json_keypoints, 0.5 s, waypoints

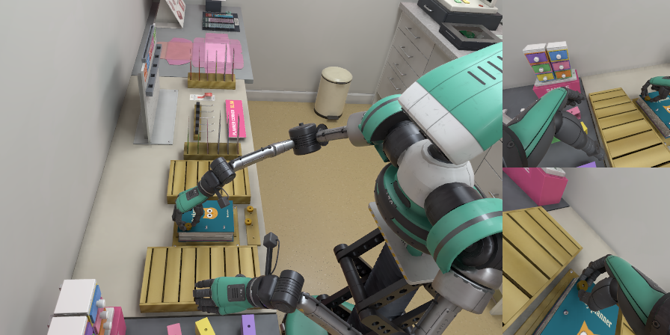R 615 -198 37, 0 0 -100, 99 10 0, 14, tips 15 34 123, 25 64 125, 5 61 125, -10 42 56, -22 42 51. L 547 114 170, 0 -56 -83, -100 0 -1, 96, tips 15 12 123, 21 -106 124, 4 -106 125, -13 -107 122, -28 -104 102. Base. Camera 640 632 1001, -18 -73 -65, -98 16 9
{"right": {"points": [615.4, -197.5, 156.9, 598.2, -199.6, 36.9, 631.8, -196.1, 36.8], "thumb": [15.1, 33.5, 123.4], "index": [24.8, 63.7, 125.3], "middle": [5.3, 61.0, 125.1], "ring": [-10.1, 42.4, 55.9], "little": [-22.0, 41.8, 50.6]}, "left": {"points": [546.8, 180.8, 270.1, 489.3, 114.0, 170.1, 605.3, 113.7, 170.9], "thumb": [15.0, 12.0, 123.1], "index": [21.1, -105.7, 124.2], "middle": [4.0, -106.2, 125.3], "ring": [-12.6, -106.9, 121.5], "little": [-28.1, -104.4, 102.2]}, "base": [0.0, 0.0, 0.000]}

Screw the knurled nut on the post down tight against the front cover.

{"right": {"points": [615.4, -196.0, 157.4, 605.1, -194.2, 37.5, 624.8, -200.1, 37.4], "thumb": [18.2, 59.4, 112.4], "index": [21.7, 48.4, 120.1], "middle": [5.3, 48.0, 119.1], "ring": [-10.0, 43.5, 55.7], "little": [-21.4, 41.5, 50.7]}, "left": {"points": [546.6, 181.1, 270.1, 489.2, 114.3, 170.1, 605.2, 114.1, 171.0]}, "base": [-0.1, 0.0, 0.000]}
